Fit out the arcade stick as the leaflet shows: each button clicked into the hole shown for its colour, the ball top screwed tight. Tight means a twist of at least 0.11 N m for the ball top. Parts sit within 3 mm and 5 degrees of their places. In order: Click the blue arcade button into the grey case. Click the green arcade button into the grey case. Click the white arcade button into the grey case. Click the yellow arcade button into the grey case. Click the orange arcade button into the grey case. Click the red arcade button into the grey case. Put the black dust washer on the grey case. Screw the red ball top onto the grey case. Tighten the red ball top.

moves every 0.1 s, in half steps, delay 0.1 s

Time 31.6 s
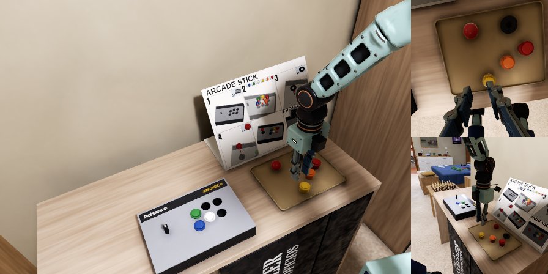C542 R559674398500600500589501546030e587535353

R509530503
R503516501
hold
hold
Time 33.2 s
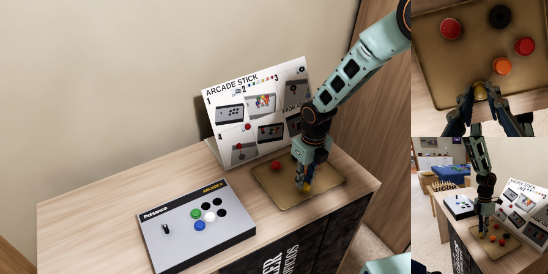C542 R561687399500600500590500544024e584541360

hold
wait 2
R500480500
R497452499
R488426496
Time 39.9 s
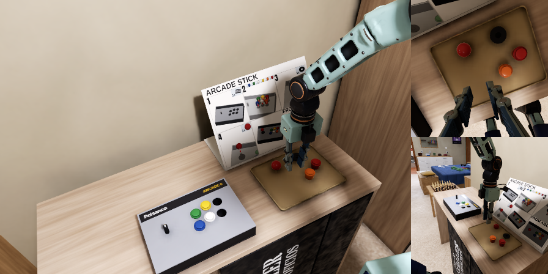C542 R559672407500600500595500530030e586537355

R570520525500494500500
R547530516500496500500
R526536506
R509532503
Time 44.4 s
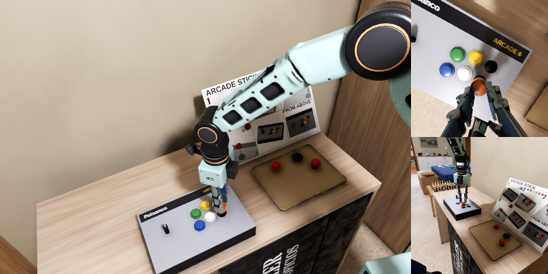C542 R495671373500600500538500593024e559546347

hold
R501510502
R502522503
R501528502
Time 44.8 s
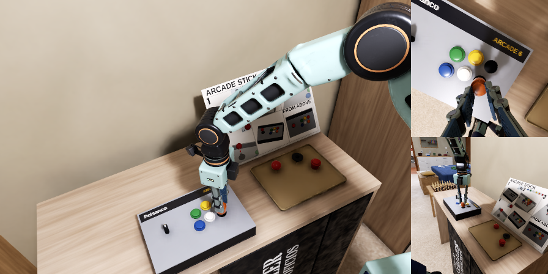C542 R495672373500600500538500592024e558547347

R500528500
R500526500
R500524500
R500520500
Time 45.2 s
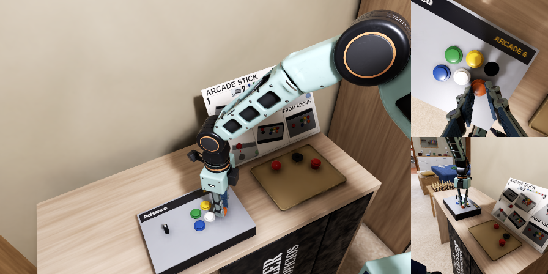C542 R495679373500600500538500592024e556550349

R500516500
R500516500
R500518500
R500520500
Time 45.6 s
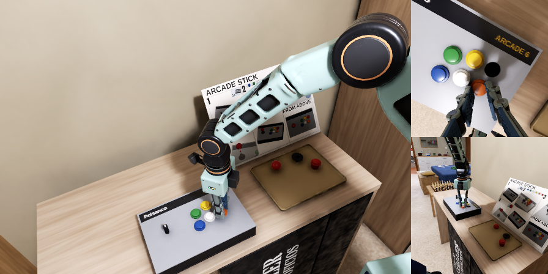C542 R495680373499600500538500592024e555551349

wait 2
R500508500
R500498500
R500494500
hold
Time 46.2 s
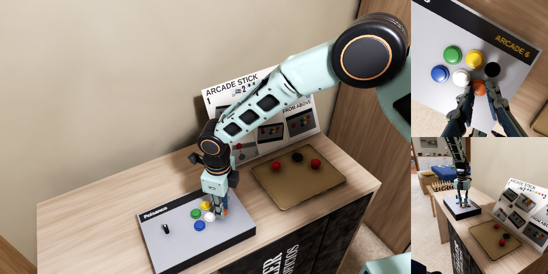C542 R495680373500600500538500592024e556551349

hold
R500494500500500500510
R500494500500500500506
hold
hold
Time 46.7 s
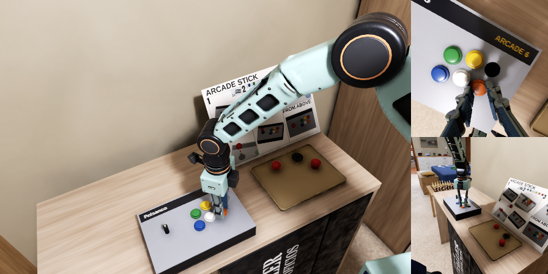C542 R495679373499600500538500592029e556550349

R501492502
R504470502
R517460510500504500500
R536470521500512500500
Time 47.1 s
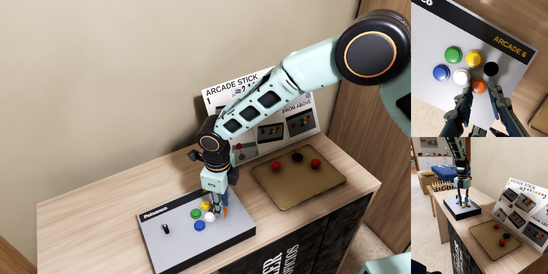C542 R495675374499600500538500592030e559547348

R558486533499520498500
R576494545499524498500
R586498553500528500500
R593500555500530500500
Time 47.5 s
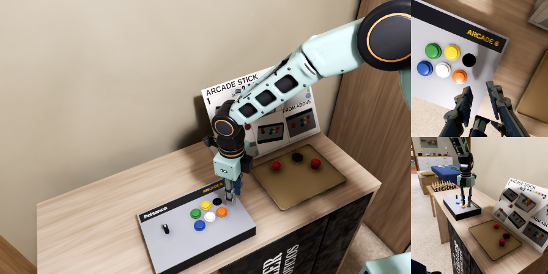C542 R509672382500600500552500585030e567542350

R592500554500530500500
R594500553499530498500
R592500554501530497500
R592500554501530497500
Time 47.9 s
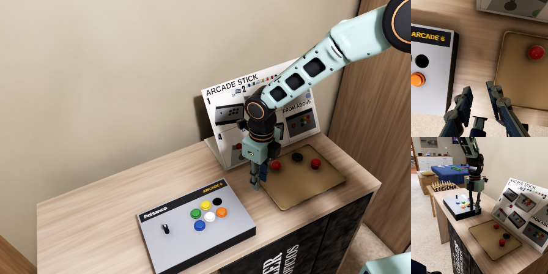C542 R527671392499600500568501573030e574540352

R593500555500530500500
R593500555500530500500
R592500554500530500500
R590500555502528499500
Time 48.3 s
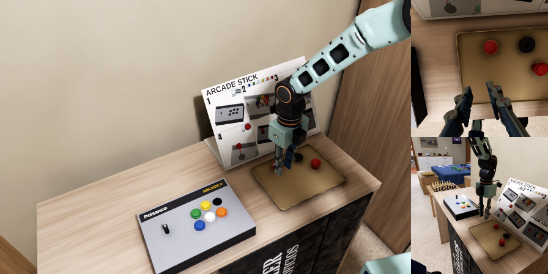C542 R549672406500600500584501554030e585538356

R591500557502530499500
R590502555499530498500
R583508548499526498500
R566518537500522500500
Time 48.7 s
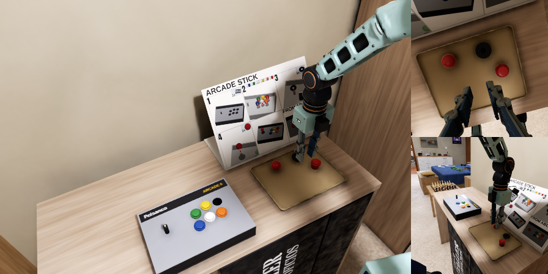C542 R569672418500600500594500534030e592540361

R545530527502516499500
R525538515502508499500
R508532504
hold
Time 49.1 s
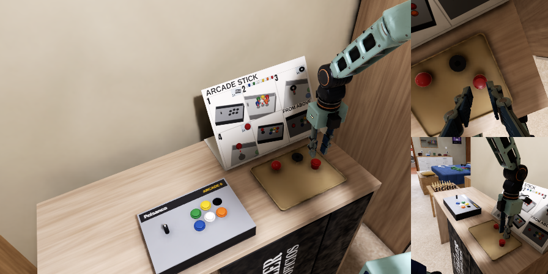C542 R577679423500600500597500525030e594544366

R500502500
hold
hold
R500516500
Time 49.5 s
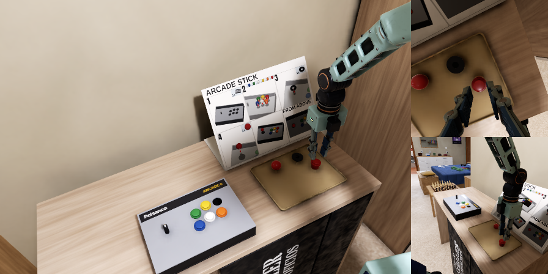C542 R578679423500600500597500525030e594544366

R499532498
R499538498
R499532498
R500518500
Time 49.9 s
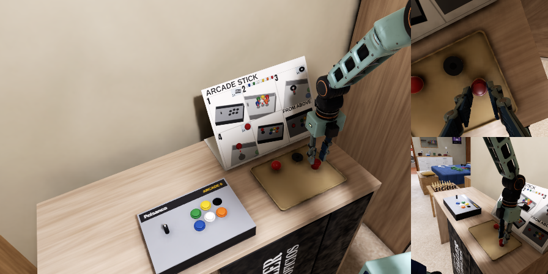C542 R577686423500600500597500525030e593547369

R500506500
R500504500500500500490
R500504500500500500490
R500504500500500500490
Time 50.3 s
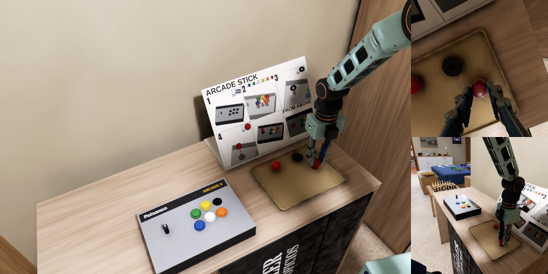C542 R577687423500600500597500525028e592548370

R500504500500500500491
hold
hold
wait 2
R500480500
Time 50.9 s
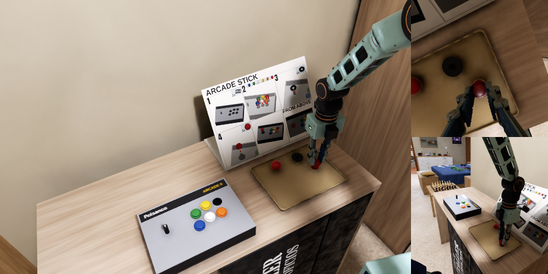C542 R577687423500600500597500525024e592548370

R497454499
R488426493
R472414487500498500500
R448426477499486498500
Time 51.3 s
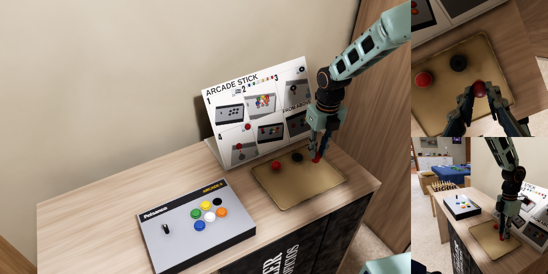C542 R574673421500600501597500525024e593540362

R427450467497474499500
R411476461498468501500
R404492458500468500500
R400498456500468500500
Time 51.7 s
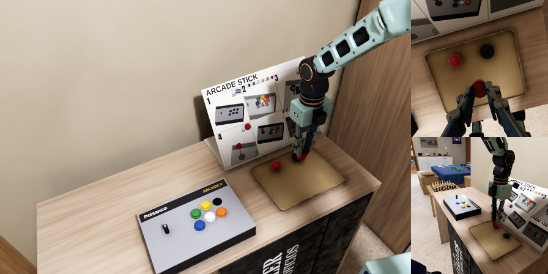C542 R556666413500600500589500546024e588537355

R400500456500468500500
R400502456498470501500
R399502455498468501500
R400500456501468502500
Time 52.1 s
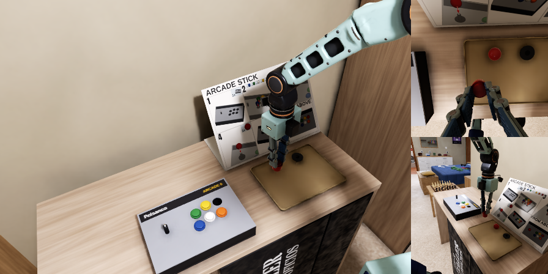C542 R537666404501600500578500563024e581538354

R400500456501470502500
R402500458498470501500
R400500456498470501500
R400500456501470502500
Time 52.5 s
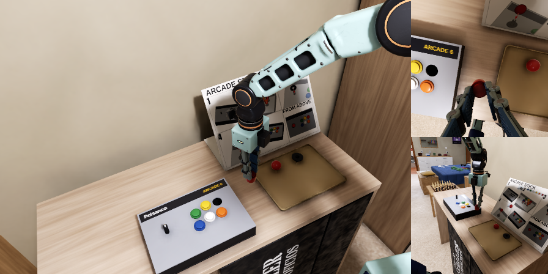C542 R515666395500600499561500580024e572541353

R402500455501470502500
R414504462501472502500
R428510469501476502500
R455522480499486503500
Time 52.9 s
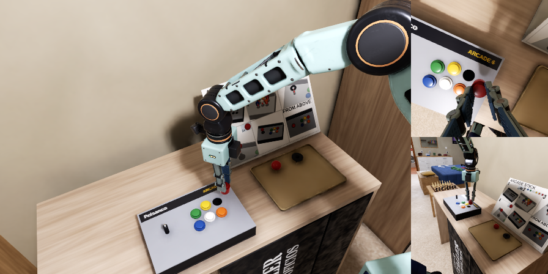C542 R494667385500600500541500591024e559549351

R478530488498494501500
R493522497
hold
hold
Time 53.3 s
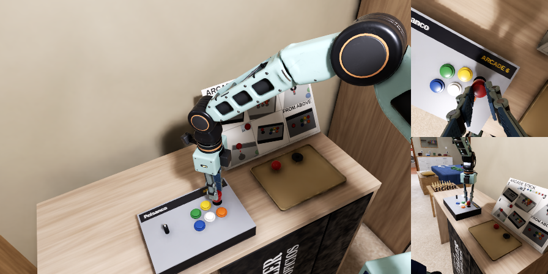C542 R491671383500600500538500593024e557552352

hold
R501512502
R503522501
R502528499
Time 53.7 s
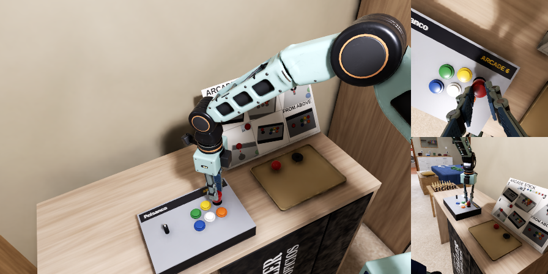C542 R491672384500600500538500592024e557552352

R500526500
R500526500
R500526500
R500522500
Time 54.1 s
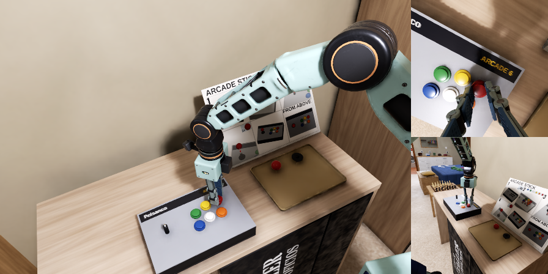C542 R491679384500600500538501592024e554555354

R500516500
R500516500
R503518501
R503520501
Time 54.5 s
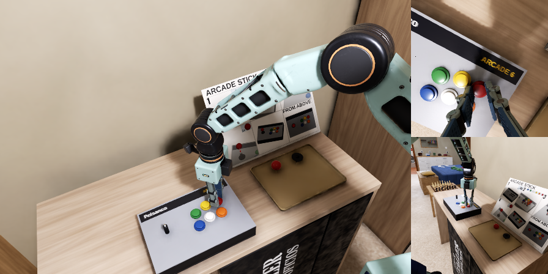C542 R491680384499600500538500592024e554556354

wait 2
R502508499
R502496499
R503494501
hold
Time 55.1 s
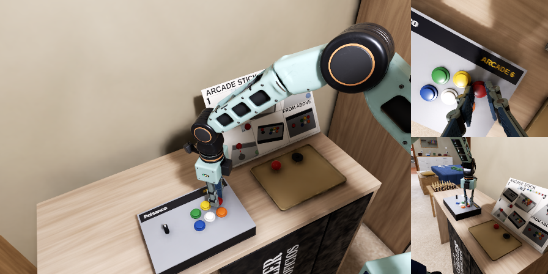C542 R491680384499600500538500592024e554556354

hold
R500494500500500500510
R500494500502500499506
hold
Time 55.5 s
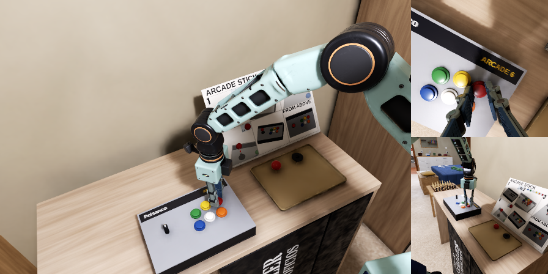C542 R491679384500600500538500592030e554555353

R500500500
R504490502
R505468504
R514460510498506501500
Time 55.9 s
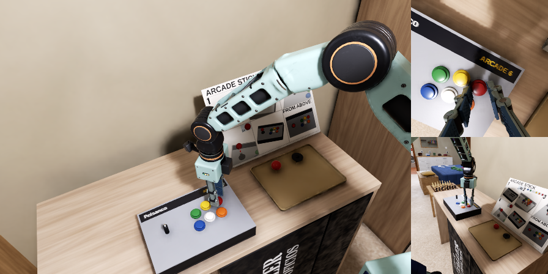C542 R492676384500600501538499592030e555553353

R533470521498516501500
R555484535500526500504
R570494547500532500500
R577498554500536500505
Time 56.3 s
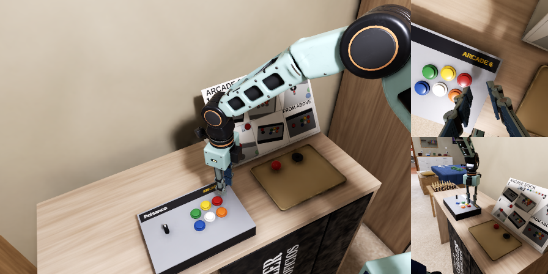C542 R502672391499600501553500585034e562548354

R581500556500538500500
R579500553500536500503
R579500553500536500500
R583500555502538499500
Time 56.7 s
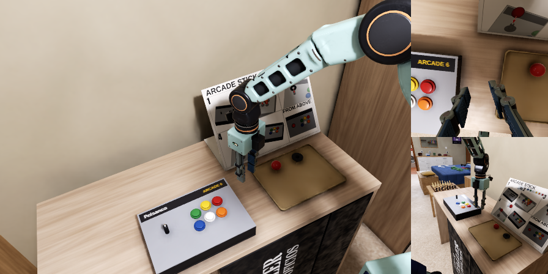C542 R520671403499600501575500566039e570545357

R579502553502536499500
R579500553503536501505
R579500553501536502500
R582500553500536500500
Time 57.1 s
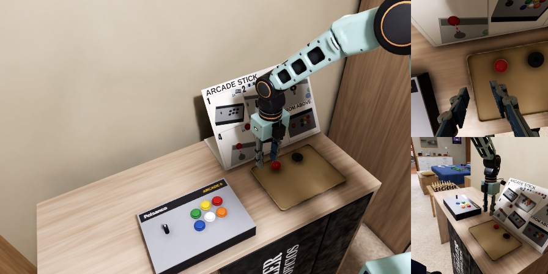C542 R538672415499600502590500543044e577544359

R579500553502536499500
R579500553502538499504
R579500553502536499500
R572508550502534499500
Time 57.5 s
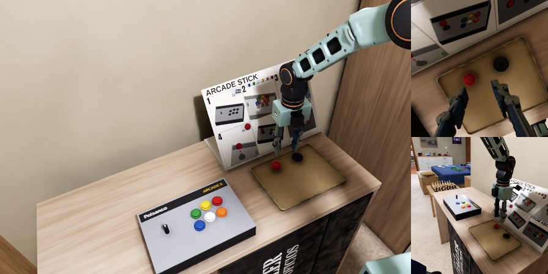C542 R555672427500600503599500516048e583545363

R558524540500530500500
R540536526500520500500
R523540516
R508532504502502499503
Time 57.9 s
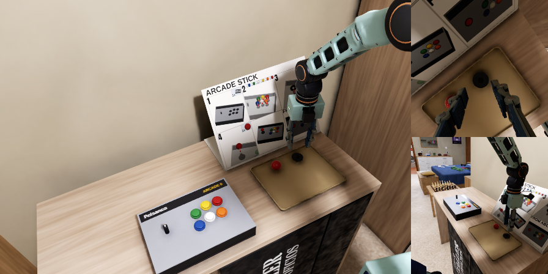C542 R564678433500600503600500501048e585550369

R503516501502500499503
hold
hold
hold
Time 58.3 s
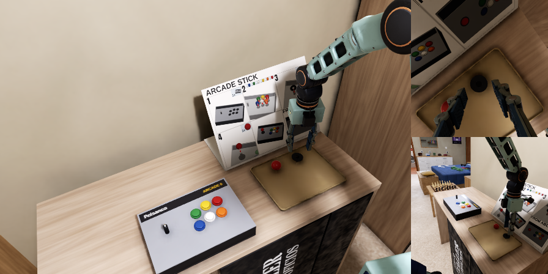C542 R565680433500600503600500501051e585551370

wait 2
R498514501
R497528499
R499536498
R499534498
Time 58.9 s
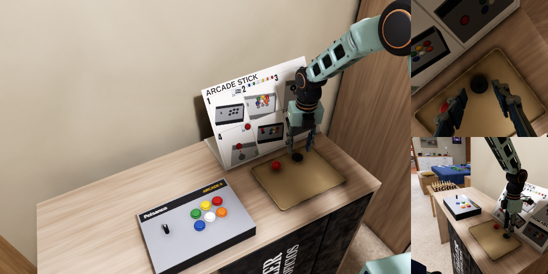C542 R565683433500600503600500501051e584552371

R500532500
R499528498
R500516500
hold
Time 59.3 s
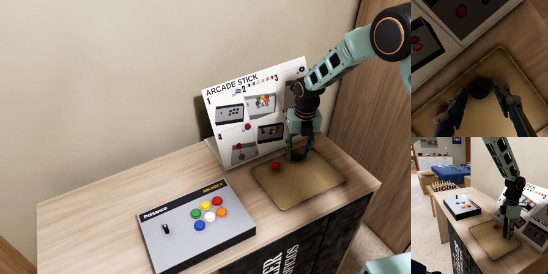C542 R564691433500600503600500501051e583557374

R500500500
R500500500500500500478
hold
hold
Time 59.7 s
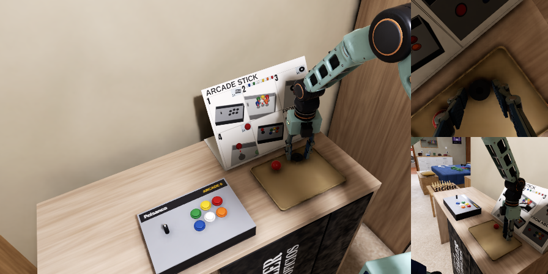C542 R564691433500600503600500501043e583557374

hold
hold
R500500500500500500491
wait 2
R500478500
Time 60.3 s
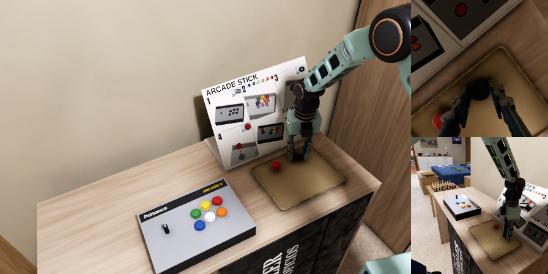C542 R564691433500600503600500501036e583557374

R499452498
R492426496
R483410490
R467410479500494500500
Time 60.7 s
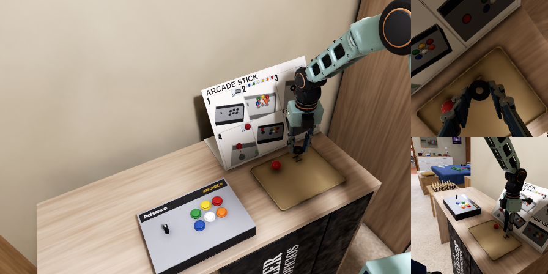C542 R563676432500600504600500501036e584548367

R452422468500488500500
R435446457499478498500
R422466449497470499500
R414482445498468501500
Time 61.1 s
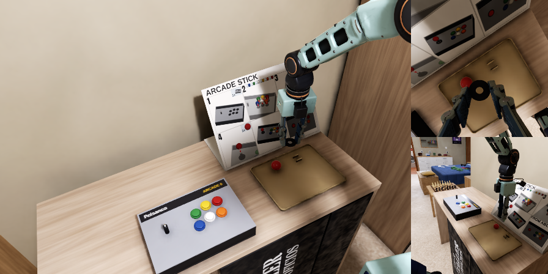C542 R549663423500600504599500516036e582541358

R413494443500470500500
R413500443500472500500
R410500442500472500500
R410500442498472501500
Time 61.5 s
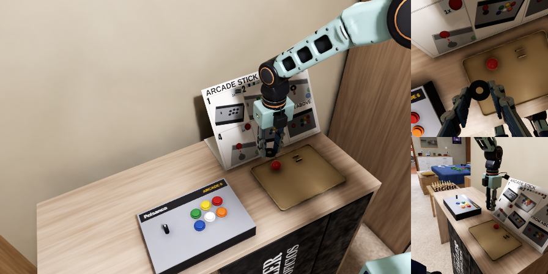C542 R530662410499600504593500538036e575540353

R412500441498472501500
R414500445498474501500
R411500444501472502500
R413502443501472502500
